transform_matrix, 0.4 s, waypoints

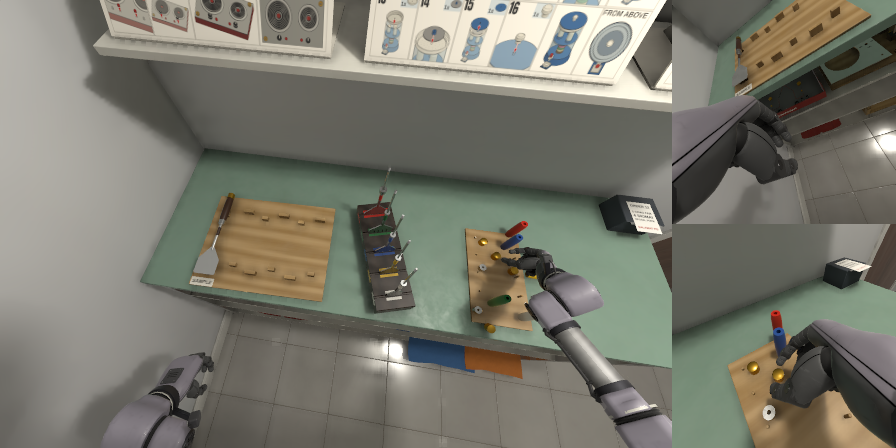R 418 -562 96, 46 38 -80, 42 -89 -18, 15, tips 15 26 124, 22 67 126, 5 44 74, -11 40 66, -27 38 60. L 195 337 73, -21 -1 -98, -98 4 21, 26, tips 15 -26 124, 22 -68 126, 5 -68 126, -11 -40 66, -27 -38 59. Base. Camera 221 -7 851, 44 -5 -90, -11 -99 0
right matrix: 0.783 0.421 0.458 0.418 0.258 -0.890 0.377 -0.562 0.566 -0.177 -0.805 0.096; gripper: 0.015; thumb: 0.015 0.026 0.124; index: 0.022 0.067 0.126; middle: 0.005 0.044 0.074; ring: -0.011 0.040 0.066; little: -0.027 0.038 0.060
left matrix: -0.036 -0.977 -0.211 0.195 -0.999 0.038 -0.006 0.337 0.014 0.210 -0.978 0.073; gripper: 0.026; thumb: 0.015 -0.026 0.124; index: 0.022 -0.068 0.126; middle: 0.005 -0.068 0.126; ring: -0.011 -0.040 0.066; little: -0.027 -0.038 0.059
base: 0.000 0.000 0.000

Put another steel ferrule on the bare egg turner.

right matrix: 0.886 0.194 0.420 0.393 0.150 -0.979 0.137 -0.692 0.438 -0.058 -0.897 0.049; thumb: 0.016 0.026 0.124; middle: 0.005 0.044 0.075
left matrix: -0.036 -0.977 -0.211 0.195 -0.999 0.038 -0.004 0.337 0.012 0.211 -0.978 0.073; gripper: 0.027; index: 0.023 -0.068 0.126; ring: -0.012 -0.040 0.065
